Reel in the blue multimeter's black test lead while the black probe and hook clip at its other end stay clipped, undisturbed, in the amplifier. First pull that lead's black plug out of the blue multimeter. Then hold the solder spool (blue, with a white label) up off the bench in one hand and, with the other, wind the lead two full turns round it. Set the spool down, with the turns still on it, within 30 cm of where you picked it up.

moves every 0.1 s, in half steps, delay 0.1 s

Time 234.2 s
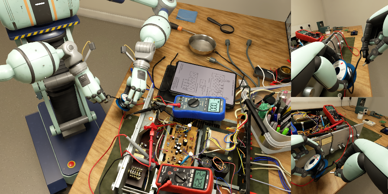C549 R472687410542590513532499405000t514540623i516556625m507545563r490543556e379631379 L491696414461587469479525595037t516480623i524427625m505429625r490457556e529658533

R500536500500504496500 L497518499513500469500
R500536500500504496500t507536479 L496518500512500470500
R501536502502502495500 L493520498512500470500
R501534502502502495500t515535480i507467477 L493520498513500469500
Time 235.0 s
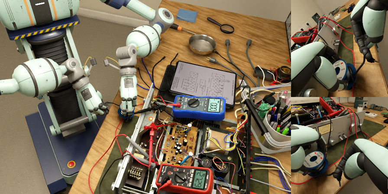C549 R474703409549586515528500404000t511561612i522525608m507547563r490543556e378644381 L491707413506599488488513598037t516480623i524427625m505429625r490457556e526668516

R490528497502504493500t505498503i497512508m500499499r500501498 L488522496502500495500
R494514500t505494505i497515510r500501499 L494510500
Rt505497503i499512508m500498499
Rt506502500i502505504r500500501 L499498503
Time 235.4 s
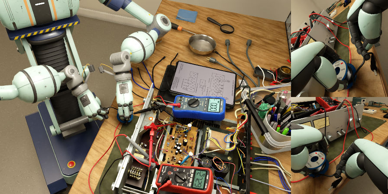C549 R473709408554583514526500403000t511559615i517530613m506548563r490544554e375650381 L489711412512599491489511599037t516480623i524427625m505429625r490457556e524672513

Rt504481508i497520510m500496511r500496512
Rt504483508i497517510
hold
Rt506490505i498509505r500500503
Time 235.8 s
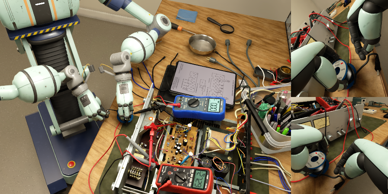C549 R473710408554583514526500403000t509551620i519540621m506544573r490540565e375650381 L490712412512599490489511599037t516480623i524427625m505429625r490457556e524672513

Rt507491504i499507503
Rt507494504
Rt507495503i499507502
Rt507497502i499506502m500500499r500500499
